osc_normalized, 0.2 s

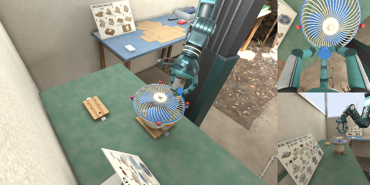R 322 237 1054, 0 1 -100, -87 -49 0, 34, tips 0 -23 152, 23 13 152, -23 14 152. Base. Camera 671 594 1479, -31 -65 -69, -92 38 5

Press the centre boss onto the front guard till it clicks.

[0.156, -0.183, -0.152, -0.008, 0.001, -0.183, 0.73, 0.000, 0.000, 0.000, 0.000, 0.000, 0.000, 0.000, 0.000, 0.000, 0.000, 0.000, 0.000]
